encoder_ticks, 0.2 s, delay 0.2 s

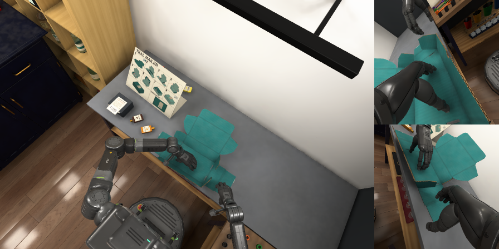R joints 33 56 -45 115 60 -56 1, 426 -195 79, 3 2 -100, 72 70 4, 73, tips 15 3 124, 21 91 125, 4 91 125, -12 91 122, -28 93 108. L joints 54 34 -71 88 83 -55 -40, 455 71 21, 0 0 -100, -15 99 0, 96, tips 15 12 123, 21 -106 124, 4 -106 126, -13 -107 122, -28 -103 103. Torso joints 333. Base. Camera 147 -43 1374, 36 18 -91, 61 -79 8
2420,2680,1536,3352,2728,1412,2060,73,15,3,124,21,91,125,4,91,125,-12,91,122,-28,93,108,2661,2441,1244,3045,2993,1421,1591,96,15,12,123,21,-106,124,4,-106,126,-13,-107,122,-28,-103,103,333,0,0,2048

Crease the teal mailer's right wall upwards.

2419,2680,1536,3352,2727,1412,2060,73,15,3,124,21,91,125,4,91,125,-12,91,122,-28,93,108,2646,2449,1230,3116,2943,1432,1662,96,15,12,124,21,-106,124,4,-106,125,-12,-107,122,-28,-104,102,333,0,0,2048
